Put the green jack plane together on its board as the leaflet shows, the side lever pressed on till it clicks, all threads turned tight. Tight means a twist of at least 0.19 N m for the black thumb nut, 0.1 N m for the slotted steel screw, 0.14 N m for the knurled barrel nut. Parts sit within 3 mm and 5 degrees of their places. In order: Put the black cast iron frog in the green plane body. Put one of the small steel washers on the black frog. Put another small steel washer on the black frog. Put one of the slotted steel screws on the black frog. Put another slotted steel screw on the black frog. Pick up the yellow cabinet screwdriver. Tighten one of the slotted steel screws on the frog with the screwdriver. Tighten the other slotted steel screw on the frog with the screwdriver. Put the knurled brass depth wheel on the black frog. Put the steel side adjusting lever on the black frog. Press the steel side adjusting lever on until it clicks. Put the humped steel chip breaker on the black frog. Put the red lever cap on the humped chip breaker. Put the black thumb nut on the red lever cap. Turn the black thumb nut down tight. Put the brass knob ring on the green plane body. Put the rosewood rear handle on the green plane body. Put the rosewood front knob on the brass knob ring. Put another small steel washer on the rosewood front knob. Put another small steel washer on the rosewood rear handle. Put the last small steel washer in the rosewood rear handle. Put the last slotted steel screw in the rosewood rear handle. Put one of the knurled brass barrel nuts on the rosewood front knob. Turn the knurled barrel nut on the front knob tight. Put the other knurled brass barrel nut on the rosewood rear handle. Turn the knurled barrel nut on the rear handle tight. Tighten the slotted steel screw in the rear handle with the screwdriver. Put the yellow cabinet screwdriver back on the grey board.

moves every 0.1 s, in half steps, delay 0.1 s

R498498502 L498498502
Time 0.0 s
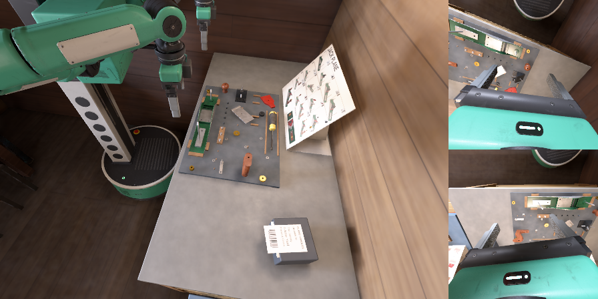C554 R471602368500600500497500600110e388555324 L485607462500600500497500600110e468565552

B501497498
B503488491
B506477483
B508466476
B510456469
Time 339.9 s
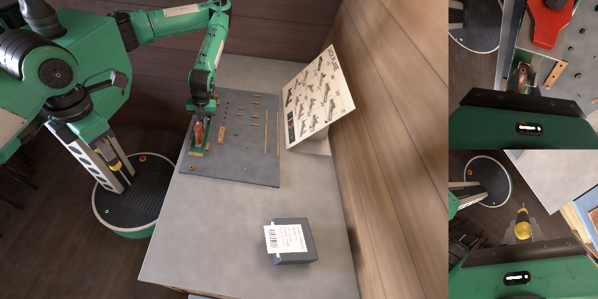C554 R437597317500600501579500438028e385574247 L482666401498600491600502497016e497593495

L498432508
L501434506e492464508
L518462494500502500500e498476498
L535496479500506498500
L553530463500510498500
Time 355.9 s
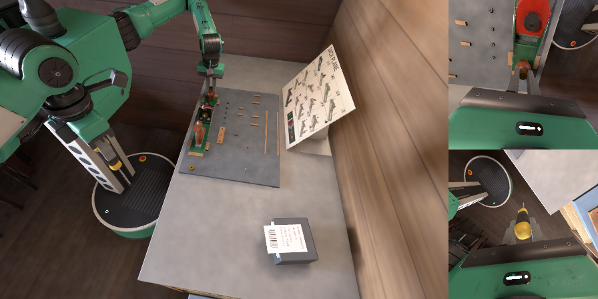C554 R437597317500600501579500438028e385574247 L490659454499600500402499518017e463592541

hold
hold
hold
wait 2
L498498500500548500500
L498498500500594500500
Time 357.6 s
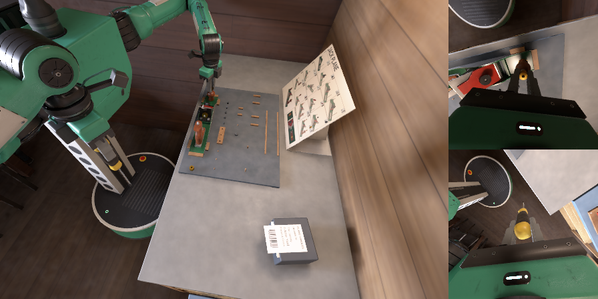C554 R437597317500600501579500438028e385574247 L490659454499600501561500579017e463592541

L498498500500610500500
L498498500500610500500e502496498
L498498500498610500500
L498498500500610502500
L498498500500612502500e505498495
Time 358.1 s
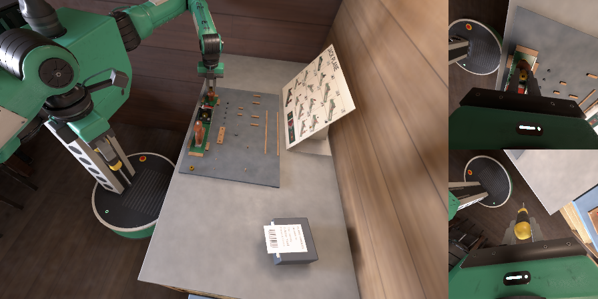C554 R437597317500600501579500438028e385574247 L490660454499600501597501476017e463593541

L498498500500610500500
L498498500500612500500
L498498500500610500500e503498497
L498498500498610500500
L498498500500610502500
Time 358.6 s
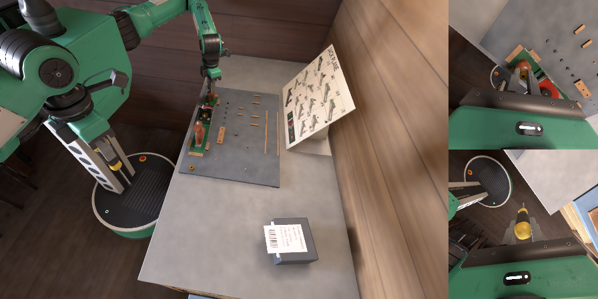C554 R437597317500600501579500438028e385574247 L490660454499600501528501404017e463592541

L498498500500614502500
L498498500498612500500e500498498
L498498500498610500500
L498498500500604500500
L498498500500564500500
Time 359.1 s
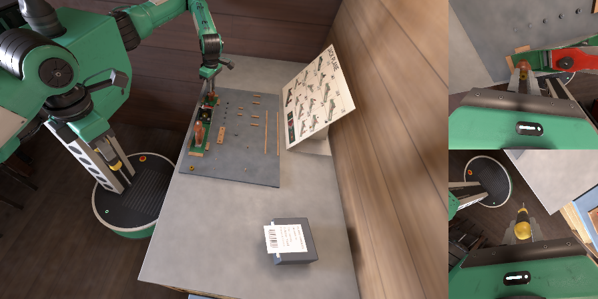C554 R437597317500600501579500438028e385574247 L490660454499600500437500422017e463593541

L498498500498522500500
hold
hold
L498498500500500500510
L498498500500500500508
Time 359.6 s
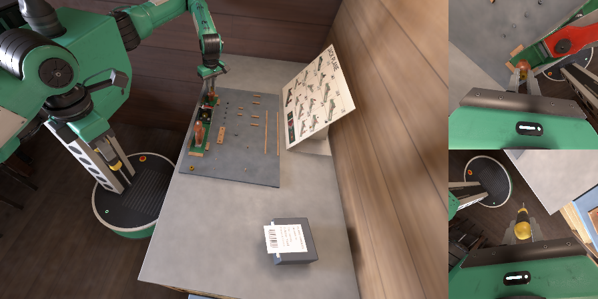C554 R437597317500600501579500438028e385574247 L490660454499600500418500443017e462593541

hold
hold
L498498500500492500500
L498498502500454500500e503494495
L498500502500412500500
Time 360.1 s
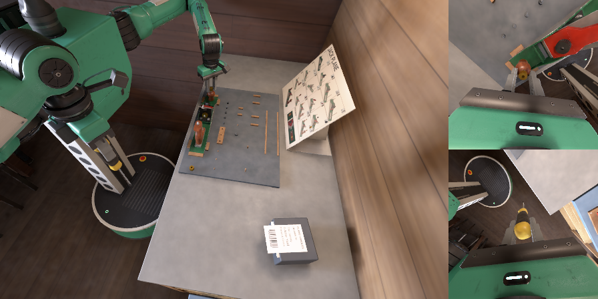C554 R437597317500600501579500438028e385574247 L490660454499600500419500441027e463593541

L498498500500392500500
L498498500500388500500e502496498
L500498502500390500500
L498498500502388500500
L498500500502390500500
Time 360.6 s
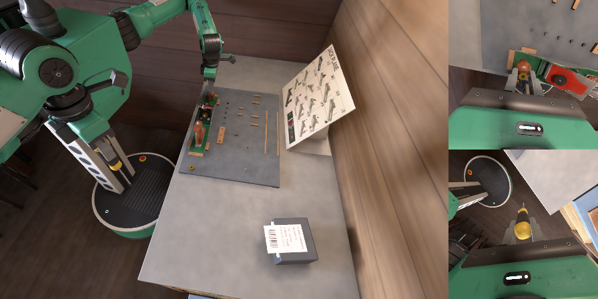C554 R437597317500600501579500438028e385574247 L490659454499600500502500400025e462592541

L498500500500390498500e502496498
L498498502500388498500
L498496502500390500500
L498498502500388500500
L498498500502388500500e504496499
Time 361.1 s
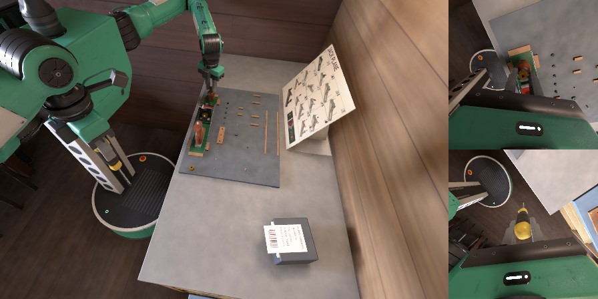C554 R437597317500600501579500438028e385574247 L490660454499600500592501462025e462593541

L498500500502390500500
L498498500500388498500
L498498502500390498500e500496500
L498498502500390500500
L498498500500390500500
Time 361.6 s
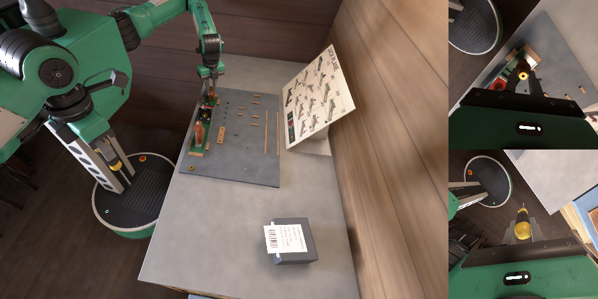C554 R437597317500600501579500438028e385575247 L490660454499600501579500562025e463592541

L498498500500388500500
L498500500500388500500e502498500
L498500500500388500500
L498498500500388500500
L498498500500388498500e503496497
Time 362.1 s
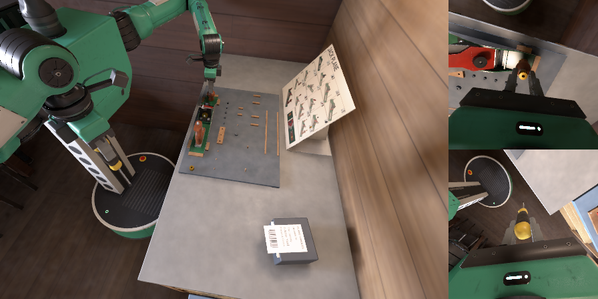C554 R437597317500600501579500438028e385574247 L490660454499600501485499599025e463593541

L498498500500388498500
L498498500500390500500
L498498502500390500500
L498498502500396500500e500496500
L498498500500436500500
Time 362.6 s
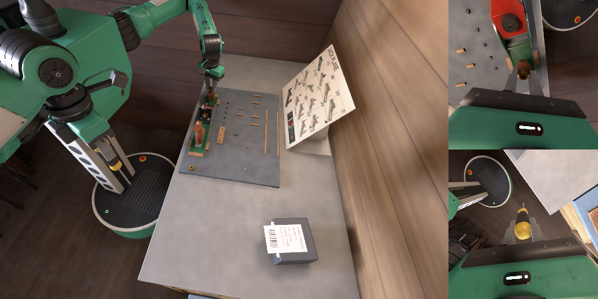C554 R437597317500600501579500438028e385574247 L490660454499600500407499536025e463592541

L498498500
hold
L498498500500500500500
hold
hold
L498498502500500498475
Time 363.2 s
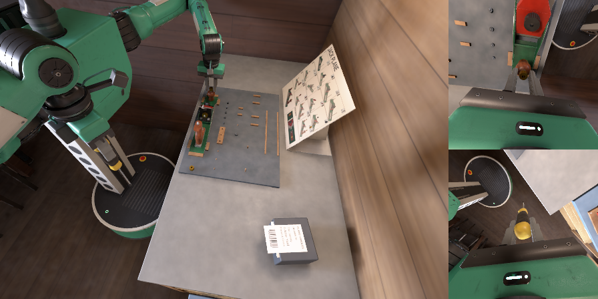C554 R437597317500600501579500438028e385574247 L490660454498600500402498518025e463592541

hold
hold
hold
L498498500500508500500
L498500500500548500500
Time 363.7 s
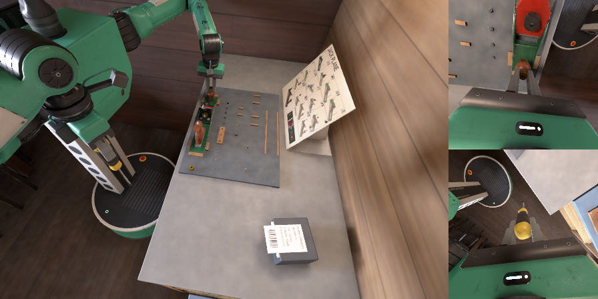C554 R437597317500600501579500438028e385574247 L490660454499600501402499520017e463592541

L498500500500588500500
L498500500500608500500
L498500500500612502500e502494500
L498500500500612502500
L498500500500610500500
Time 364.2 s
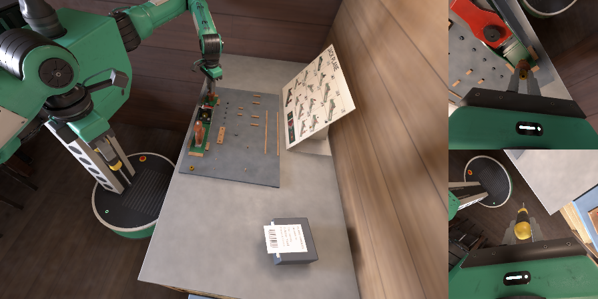C554 R437597317500600501579500438028e385575247 L490660454499600501451499587017e463592541

L498500500500610500500
L498500500500610502500e505498497
L498500500500610502500
L500500500500612500500
L500500500498612500500e500500498
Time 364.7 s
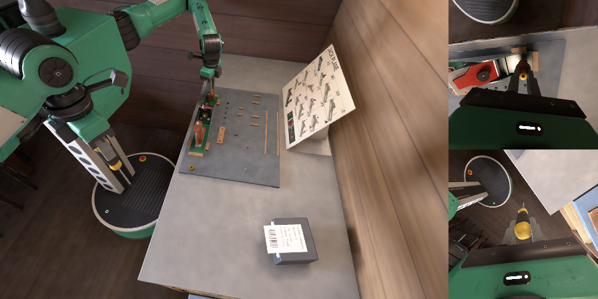C554 R437597317500600501579500438028e385574246 L490660454499600501561500580017e463593541

L498500500498610500500
L500500500500610500500
L500500500500610500500
L498500500500612500500e503494497
L498498500500612500500
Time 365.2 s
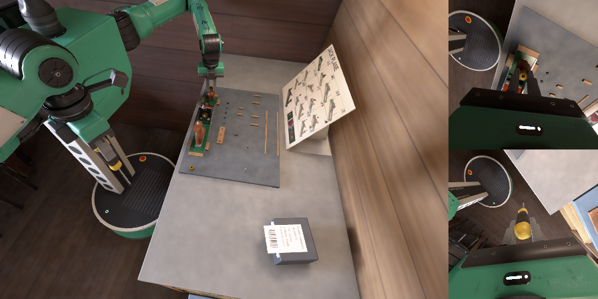C554 R437597317500600501579500438028e385574246 L490660454499600501600501498017e463593541

L498498500500612502500
L498500500500610502500
L498500500500612500500e502494498
L498500500500612500500
L498500500500610500500
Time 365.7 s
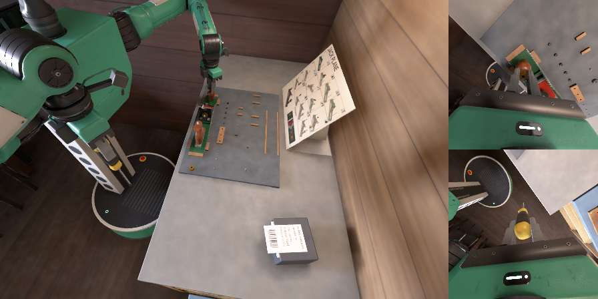C554 R437597317500600501579500438028e385574247 L490660454499600501547501411017e463592541

L498498500500612502500
L498498500500610502500
L498498500498610500500e500494498
L498500500498612500500
L498500500500604500500
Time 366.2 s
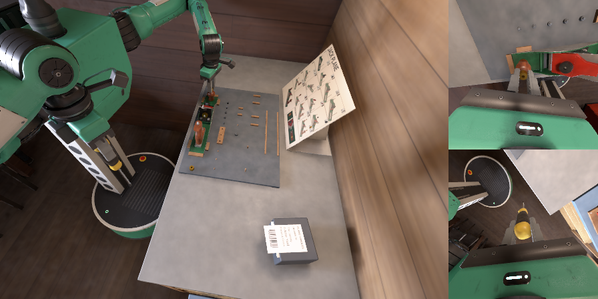C554 R437597317500600501579500438028e385574247 L490660454499600501445500416016e463592541

L498498500500564500500
hold
hold
hold
L498498500500500500510
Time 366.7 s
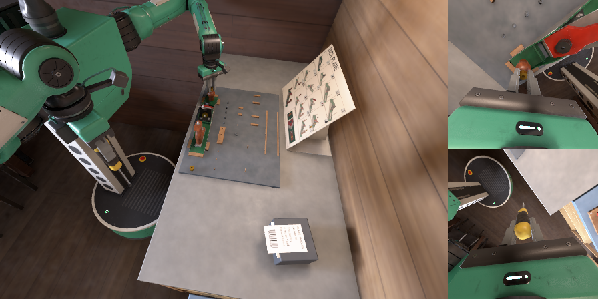C554 R437597317500600501579500438028e385574247 L490660454499600501418500443016e463593541

L498498500500500500509
hold
hold
L498500502500474500500
L498500502500430500500
L498498500500400500500e502496498
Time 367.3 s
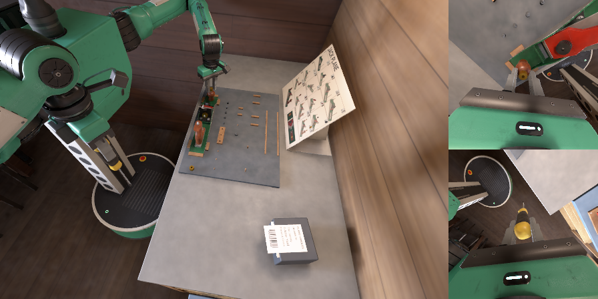C554 R437597317500600501579500438028e385574247 L490660454499600501422500437025e463593541

L500498500500390500500
L500498500500390498500
L498498502500390498500e500498500
L498498502500390500500
L498498500500388500500
